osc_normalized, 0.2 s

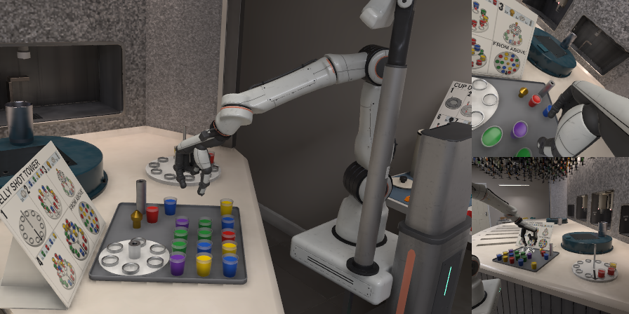R 391 412 148, 1 -1 -100, 99 17 1, 29, tips 21 31 176, 22 103 178, 9 62 105, -14 57 94, -30 55 84. Camera -687 1247 719, 69 -64 -33, -66 -74 6

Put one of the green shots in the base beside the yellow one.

[-0.168, 0.213, -0.129, 0.000, 0.000, 0.000, 0.57, 0.000, 0.000, 0.000, 0.000, 0.000, 0.000, 0.000, 0.000, 0.000, 0.000, 0.000, 0.000, 0.000, 0.000, 0.000]
